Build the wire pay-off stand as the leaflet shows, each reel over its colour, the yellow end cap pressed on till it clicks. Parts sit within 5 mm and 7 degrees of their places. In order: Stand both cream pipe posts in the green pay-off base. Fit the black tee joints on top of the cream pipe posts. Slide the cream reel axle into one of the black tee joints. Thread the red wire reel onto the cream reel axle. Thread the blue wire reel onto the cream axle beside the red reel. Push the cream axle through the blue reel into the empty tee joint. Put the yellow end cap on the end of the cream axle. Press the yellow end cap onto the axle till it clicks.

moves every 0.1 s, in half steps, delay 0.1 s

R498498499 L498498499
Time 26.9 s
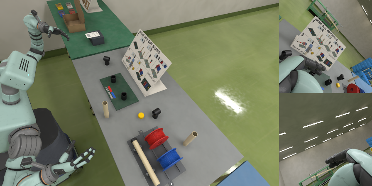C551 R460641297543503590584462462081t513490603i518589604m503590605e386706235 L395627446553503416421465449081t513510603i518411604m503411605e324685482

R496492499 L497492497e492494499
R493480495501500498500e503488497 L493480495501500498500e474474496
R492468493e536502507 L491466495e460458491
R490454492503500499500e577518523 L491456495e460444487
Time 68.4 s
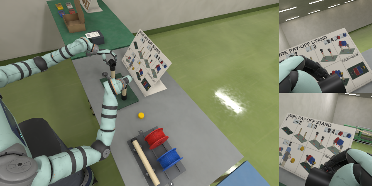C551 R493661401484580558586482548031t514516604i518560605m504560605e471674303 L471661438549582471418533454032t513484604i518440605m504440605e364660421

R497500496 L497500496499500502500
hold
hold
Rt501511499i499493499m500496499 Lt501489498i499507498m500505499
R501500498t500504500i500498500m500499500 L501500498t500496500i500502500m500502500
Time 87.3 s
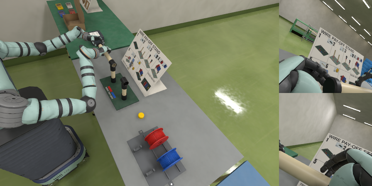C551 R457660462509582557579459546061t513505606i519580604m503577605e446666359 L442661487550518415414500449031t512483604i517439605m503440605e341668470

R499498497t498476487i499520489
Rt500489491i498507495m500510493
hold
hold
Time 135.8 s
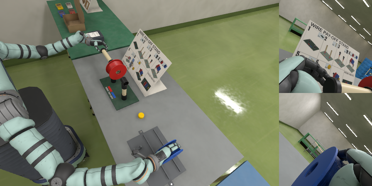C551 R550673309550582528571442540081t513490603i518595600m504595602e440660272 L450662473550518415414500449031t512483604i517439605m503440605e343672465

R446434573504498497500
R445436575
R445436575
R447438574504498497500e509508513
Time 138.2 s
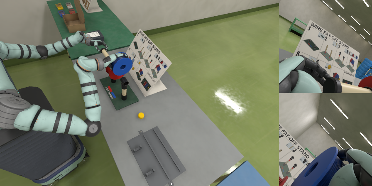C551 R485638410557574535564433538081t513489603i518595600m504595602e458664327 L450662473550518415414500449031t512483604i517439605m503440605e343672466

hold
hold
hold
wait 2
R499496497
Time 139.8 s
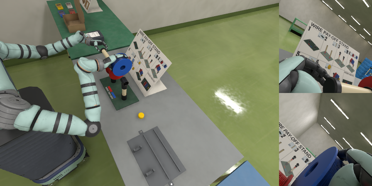C551 R485639410557575535564433538081t514489603i518595600m504595602e458664326 L450662473550518415414500449031t512483604i517439605m503440605e343672466

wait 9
Lt501473492
hold
hold
Rt498527502
hold
hold
hold
hold
hold
hold
hold
Lt500474492i500518495
hold
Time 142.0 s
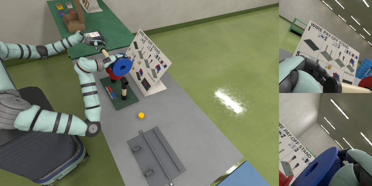C551 R485639411557575535564433538081t514489603i518595600m504595602e458664326 L450662473550518415414500449031t513483604i517439605m503440605e343672466

hold
hold
hold
hold
hold
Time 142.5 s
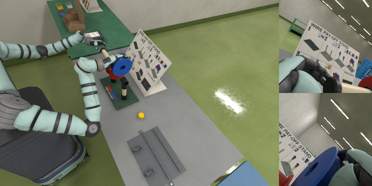C551 R485639411557574535564433538081t514489603i518595600m504595602e458664326 L450662473550518415414500449030t512483604i518439605m503440605e343672466

Rt497527502
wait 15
Lt502474492
hold
hold
hold
hold
hold
hold
Rt499527502i500486504m500484502
hold
hold
hold
hold
hold
hold
hold
hold
hold
hold
hold
Rt500527502
Lt503473492m501508498
hold
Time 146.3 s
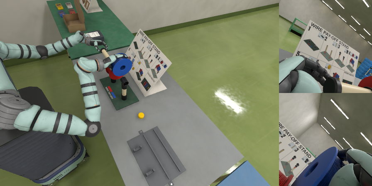C551 R485639411557575535564433538081t513489603i518595600m504595602e458664326 L450662473550518415414500449030t512483604i518439605m503440605e343672466

hold
hold
hold
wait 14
R496500500
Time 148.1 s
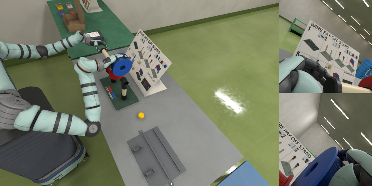C551 R485639411557575535564433538081t514489603i518595600m504595602e458664326 L450662473550518415414500449031t513482605i518439605m504440605e343672466

R495508502
R494526504
R493542505e492516485
R494556504e488520479
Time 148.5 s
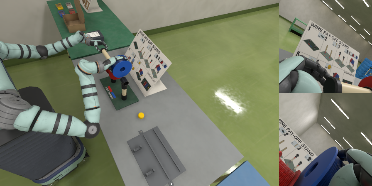C551 R485646412557574535564433538081t514489603i518595600m504595602e457667324 L450662473550518415414500449031t513482605i518439605m504440605e343672466

R496562500e486524475
R496556498e488520479
R496544498e491514482
R496528498e494508490 L498496495
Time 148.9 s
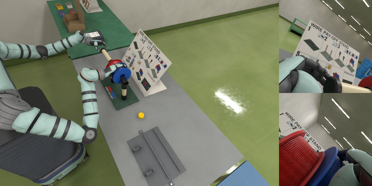C551 R485659412557574535564433538081t514489603i518595600m504595602e454672319 L450662473550518415414500449031t513482605i518439605m504440605e343672465

R496510498e497504496 L503496490
Re500502500 L509498482
L513498473
R496494498500500500500 L519498462
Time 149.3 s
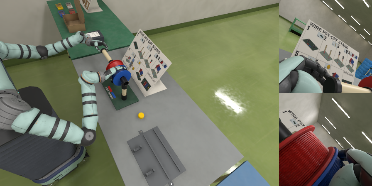C551 R484662412557574535564433538081t513489603i517595600m503595602e453673318 L451662470550518415414500449030t513482605i518439605m504440605e344672465

R496492500 L524500456
R495490502 L525500454
R495490502 L522500455
R495490502 L520500461
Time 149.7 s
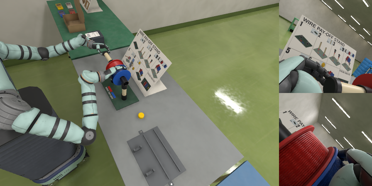C551 R484661413557575535564433538081t513489603i518595600m503595602e453673319 L457662462550518415414500449030t513482605i518439605m504440605e347673462

R492490503 L517500466
R492490503 L512498470
R495490502 L512498472
L509498478
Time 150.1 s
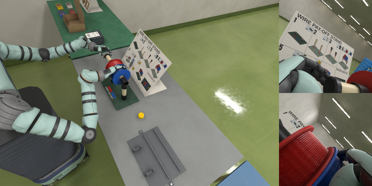C551 R484661413557575535564433538081t513489603i518595600m503595602e453673321 L460662457550518415414500449030t513482605i518439605m504440605e349674460

L506498483
hold
hold
hold
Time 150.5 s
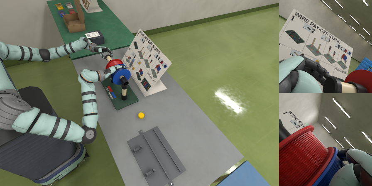C551 R484661413557575535564433538081t513489603i518595600m503595602e453673321 L461662455550517415414500449030t513482605i518439605m504440605e350674460

L503498486
L509498478
L516498468
R494492499 L520498461
